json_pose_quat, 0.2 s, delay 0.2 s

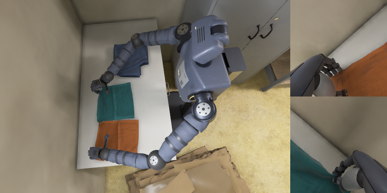R 688 -111 860, 11 2 -99, 99 7 11, 0, tips 15 37 125, 22 52 126, 9 52 126, -13 48 122, -28 49 110. L 699 320 844, 2 -4 -100, -99 16 -2, 47, tips 13 -15 123, 22 -77 127, 4 -76 126, -13 -76 122, -28 -77 109. Base. Camera 355 384 2025, -2 -33 -94, -99 12 -2
{"right": {"position": [0.688, -0.111, 0.860], "rotation": [0.032, 0.681, 0.730, 0.043], "gripper": 0.000, "thumb": [0.015, 0.037, 0.125], "index": [0.022, 0.052, 0.126], "middle": [0.009, 0.052, 0.126], "ring": [-0.013, 0.048, 0.122], "little": [-0.028, 0.049, 0.110]}, "left": {"position": [0.699, 0.320, 0.844], "rotation": [0.005, 0.646, -0.763, 0.020], "gripper": 0.047, "thumb": [0.013, -0.015, 0.123], "index": [0.022, -0.077, 0.127], "middle": [0.004, -0.076, 0.126], "ring": [-0.013, -0.076, 0.122], "little": [-0.028, -0.077, 0.109]}, "base": [0.000, 0.000, 0.000]}

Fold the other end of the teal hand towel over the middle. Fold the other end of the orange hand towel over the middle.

{"right": {"position": [0.688, -0.111, 0.859], "thumb": [0.021, 0.084, 0.098], "index": [0.018, 0.024, 0.112], "middle": [0.005, 0.039, 0.118], "little": [-0.028, 0.050, 0.110]}, "left": {"position": [0.702, 0.316, 0.828], "gripper": 0.045, "thumb": [0.015, -0.017, 0.125], "index": [0.021, -0.077, 0.125], "middle": [0.004, -0.077, 0.126], "ring": [-0.013, -0.077, 0.122], "little": [-0.028, -0.079, 0.109]}}
